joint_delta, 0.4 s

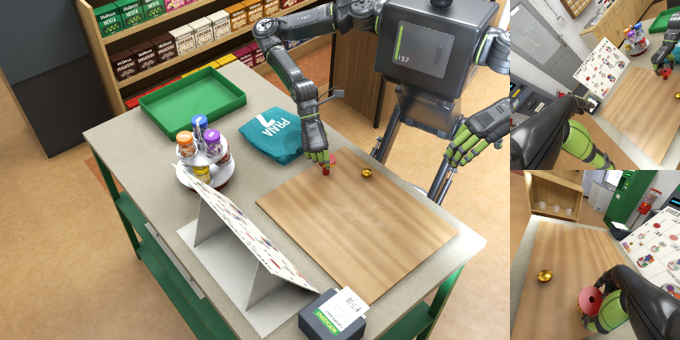R joints 60 60 -79 121 -114 45 -151, 400 -124 896, -15 21 -97, 79 62 1, 33, tips 15 12 125, 15 77 126, 7 43 74, -10 40 66, -21 39 60. L joints 94 61 -56 99 98 -90 1, 466 271 1202, -1 0 -100, -77 64 1, 96, tips 15 12 123, 21 -106 124, 4 -106 125, -13 -107 122, -28 -104 102. Torso joints 441. Base. Camera 1328 368 1955, -53 -44 -73, -60 80 -6

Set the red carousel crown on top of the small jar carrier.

R521511514515523523508483t501517498i502483497m500500495r500500495l501500497 B500500500
